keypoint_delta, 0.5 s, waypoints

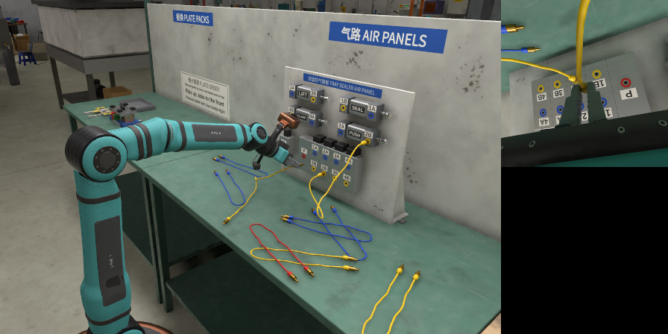R 169 591 1345, 72 60 34, -43 1 90, 10. Base. Camera 1597, 0 41 91, 100 0 0

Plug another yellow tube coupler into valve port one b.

R536509505481498546482497524 B500500500
